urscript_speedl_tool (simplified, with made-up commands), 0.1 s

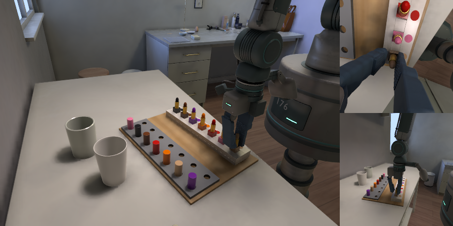R 194 360 489, 1 100 -1, 85 0 53, 20. Base. Camera 419, 1 50 87, 100 -3 0

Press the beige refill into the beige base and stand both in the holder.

speedl(in_tool([0.002, 0.005, -0.106, 0.00, 0.00, 0.00]), a=5)
rq_move(178)
set_base([0.000, 0.000, 0.00])
